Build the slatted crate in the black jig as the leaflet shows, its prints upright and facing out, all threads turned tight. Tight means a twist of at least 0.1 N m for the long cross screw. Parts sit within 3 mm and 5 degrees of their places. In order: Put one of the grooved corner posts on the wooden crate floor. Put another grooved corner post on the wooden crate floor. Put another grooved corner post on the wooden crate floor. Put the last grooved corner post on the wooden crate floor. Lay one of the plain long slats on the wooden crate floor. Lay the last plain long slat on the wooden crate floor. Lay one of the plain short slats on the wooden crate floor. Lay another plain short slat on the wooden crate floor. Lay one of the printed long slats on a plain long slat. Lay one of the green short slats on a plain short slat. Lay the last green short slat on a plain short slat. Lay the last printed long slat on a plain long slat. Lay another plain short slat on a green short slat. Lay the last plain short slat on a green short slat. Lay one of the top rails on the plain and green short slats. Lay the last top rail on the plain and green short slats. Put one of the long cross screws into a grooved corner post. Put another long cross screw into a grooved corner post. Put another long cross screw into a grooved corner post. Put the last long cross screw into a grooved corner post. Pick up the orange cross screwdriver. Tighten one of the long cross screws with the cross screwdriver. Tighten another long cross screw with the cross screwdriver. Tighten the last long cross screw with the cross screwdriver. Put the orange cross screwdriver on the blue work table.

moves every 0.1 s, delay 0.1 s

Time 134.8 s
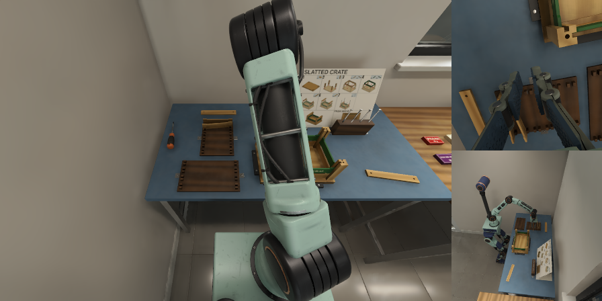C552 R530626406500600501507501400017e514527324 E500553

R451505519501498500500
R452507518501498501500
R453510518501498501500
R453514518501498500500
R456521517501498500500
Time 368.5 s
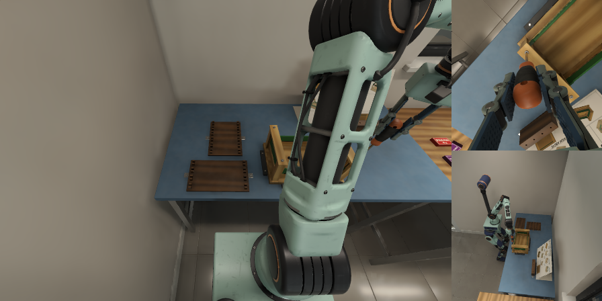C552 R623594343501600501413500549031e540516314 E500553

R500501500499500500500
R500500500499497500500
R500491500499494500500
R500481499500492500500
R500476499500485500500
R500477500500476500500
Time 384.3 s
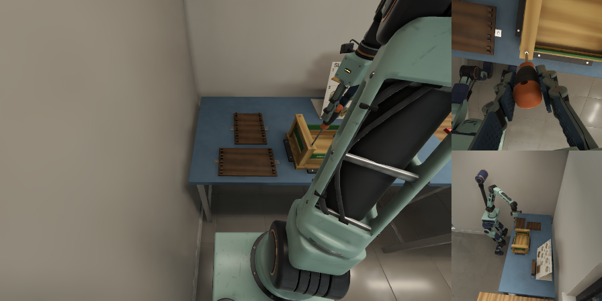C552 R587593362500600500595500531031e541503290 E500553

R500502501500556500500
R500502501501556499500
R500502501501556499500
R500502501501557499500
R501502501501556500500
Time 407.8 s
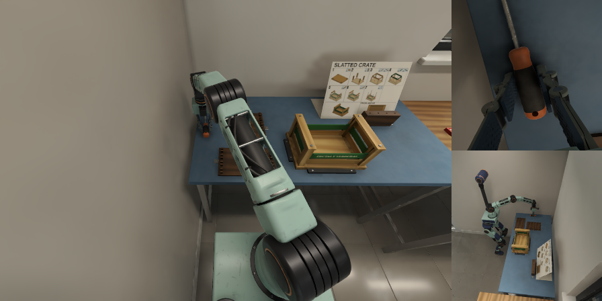C552 R471668419500600501599500512032e499567341 E500553

hold
hold
hold
hold
hold
R500495500
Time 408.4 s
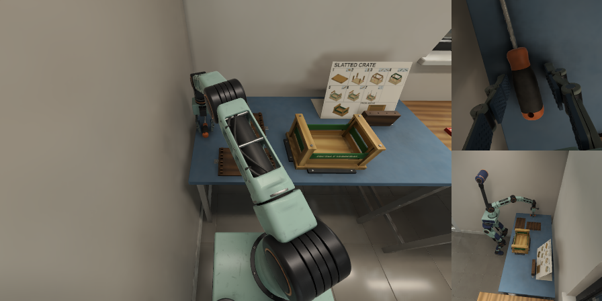C552 R471668418500600501599500512053e499567341 E500553

R500486500
R500473500
R500461500
R500453499
R500450500
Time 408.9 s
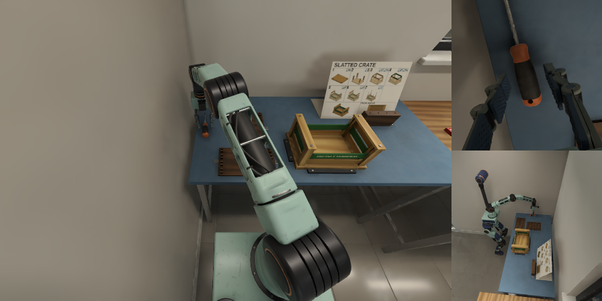C552 R471657418500600501599500512053e500560339 E500553

R500450500
R500450500
R500450500
R500451500
R500460500499500500500
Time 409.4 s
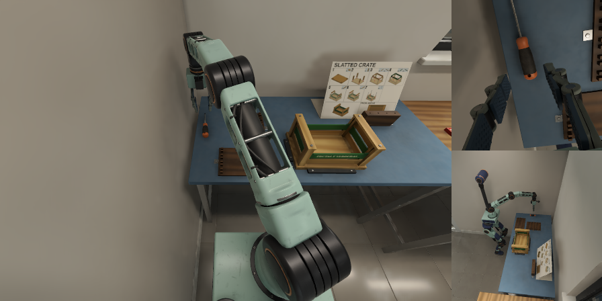C552 R471629418500600501599500512053e501550336 E500553

R500471500
R500484500
hold
R499500500
hold
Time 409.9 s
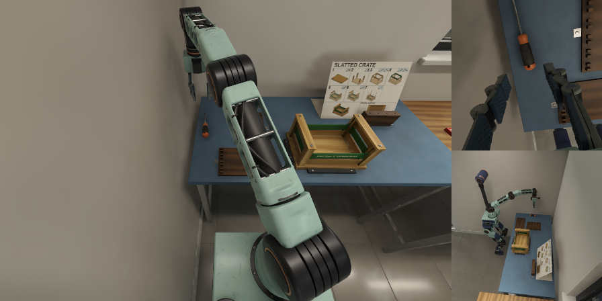C552 R471615418500600501599500511053e502550336 E500553

hold
hold
R500500500
hold
hold
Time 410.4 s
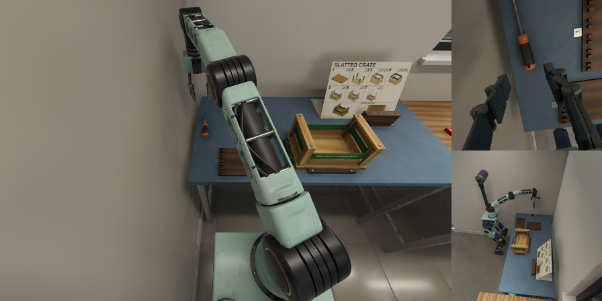C552 R471616418500600500599500511053e502551336 E500553

hold
hold
hold
hold
hold
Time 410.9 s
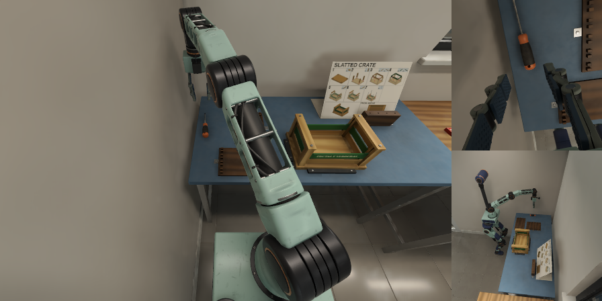C552 R471616418500600500599500511053e502551336 E500553

done
